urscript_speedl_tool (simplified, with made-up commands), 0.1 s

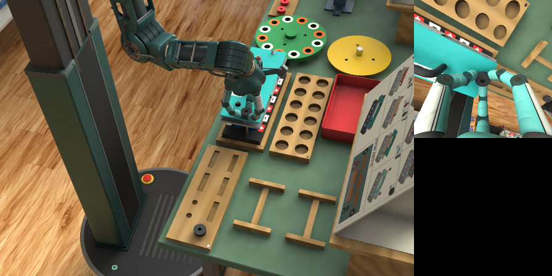R 23 996 992, 0 100 0, -38 0 -92, 23, tips 0 -20 152, 17 10 152, -17 10 152. Base. Camera 1114, -6 74 67, 100 8 0

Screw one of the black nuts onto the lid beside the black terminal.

speedl(in_tool([0.001, -0.001, 0.008, 0.00, 0.00, 2.01]), a=5)
rq_move(241)
set_thumb([0.000, 0.000, 0.000])
set_index([0.000, 0.000, 0.000])
set_middle([0.000, 0.000, 0.000])
set_base([0.000, 0.000, 0.00])
